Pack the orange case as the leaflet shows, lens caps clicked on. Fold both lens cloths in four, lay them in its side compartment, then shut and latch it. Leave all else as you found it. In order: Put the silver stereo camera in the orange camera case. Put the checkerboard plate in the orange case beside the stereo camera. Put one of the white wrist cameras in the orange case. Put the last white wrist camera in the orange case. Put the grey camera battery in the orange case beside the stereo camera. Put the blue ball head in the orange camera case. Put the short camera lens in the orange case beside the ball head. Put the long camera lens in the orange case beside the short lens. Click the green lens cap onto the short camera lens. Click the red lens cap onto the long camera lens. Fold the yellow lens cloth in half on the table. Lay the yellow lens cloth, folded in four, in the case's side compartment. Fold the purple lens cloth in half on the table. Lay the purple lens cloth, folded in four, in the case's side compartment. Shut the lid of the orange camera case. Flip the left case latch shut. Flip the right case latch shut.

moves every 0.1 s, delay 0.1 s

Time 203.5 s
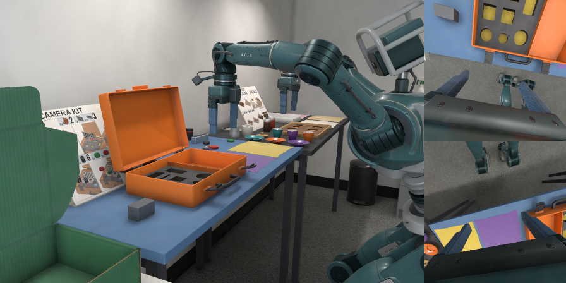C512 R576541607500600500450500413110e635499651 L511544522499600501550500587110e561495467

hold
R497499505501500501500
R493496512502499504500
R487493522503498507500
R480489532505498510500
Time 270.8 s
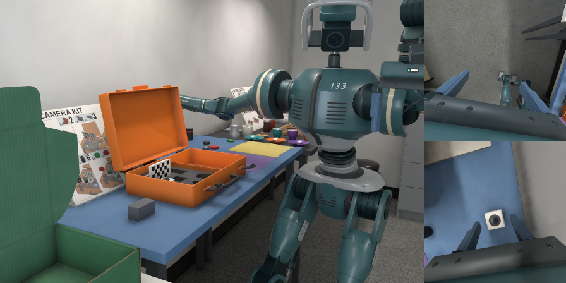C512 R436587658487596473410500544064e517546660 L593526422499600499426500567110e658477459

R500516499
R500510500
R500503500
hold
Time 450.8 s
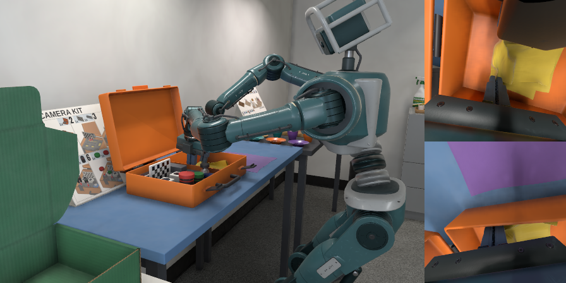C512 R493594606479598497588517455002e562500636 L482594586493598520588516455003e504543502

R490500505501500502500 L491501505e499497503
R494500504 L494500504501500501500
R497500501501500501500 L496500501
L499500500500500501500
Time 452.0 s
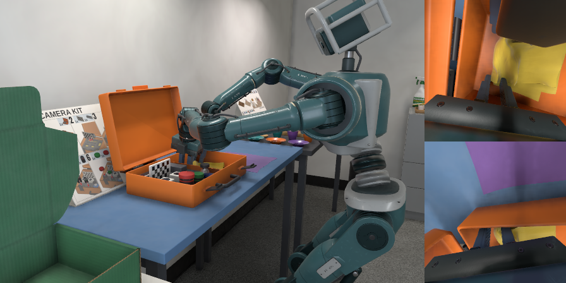C512 R488594609476597499587521456021e561504636 L477594589489597522587520455021e504543504

R499496501 L499496501
R499491501 L498491501
R499486500 L499486501
R500482500 L500482500
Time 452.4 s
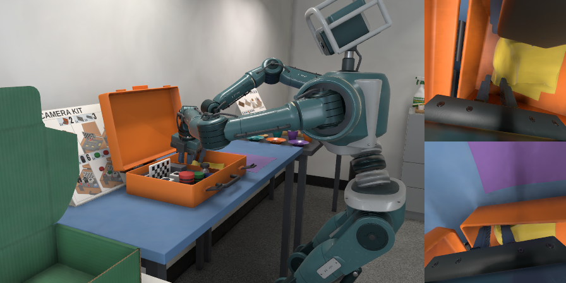C512 R488592609476597499587521456021e562503636 L476592589489597522587520455021e504542505

R501480500 L501480500
R503482499499500499500 L502482498499500499500
R505485497498500497500 L504484497499500498500
R508482497497501496500 L506481495499500497500
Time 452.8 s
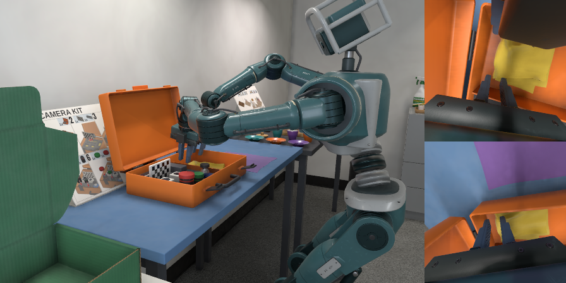C512 R488584609477597499587520456021e564499637 L477584589490597522587519455021e503539505

R512477495497501495500 L511476493498500496500
R517476493497500495500 L516475491497500495500
R521478493497500495500 L519476490497500494500
R521482493497500495500 L520481490497500495500
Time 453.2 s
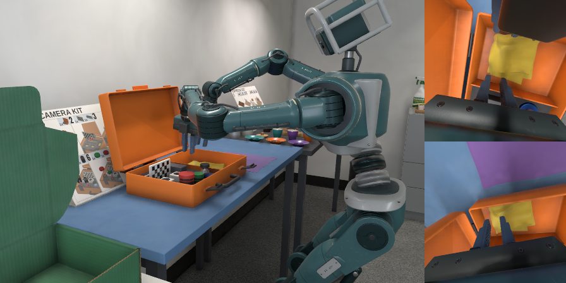C512 R494575607484598495588512455021e567494639 L481574586495598519588513455021e503535504

R519486493498500496500 L519486491498500496500
R515491495499500497500 L514491494499500497500e500493494
R510494497499500498500 L510494496499500498500e500495496
R505498498 L505497498
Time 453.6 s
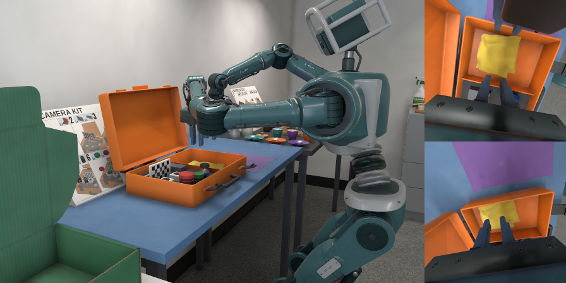C512 R502568604489599492589506454021e571488641 L489568582502599516589506454021e503531501

hold
hold
R504500506500500500519 L502502499499500500495
R509500514 L506505498499500499500
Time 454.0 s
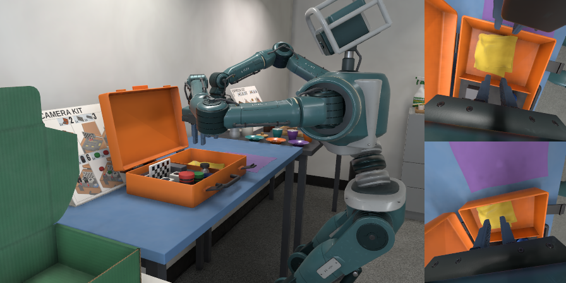C512 R503567604490599491589505454021e571488642 L491567582502599516589505454021e503531501

R515500522 L510508497
R519501528 L511510496499500499495
R522500532500500499500 L512512496498500499500
R525500534501500498500 L512513496498499499497
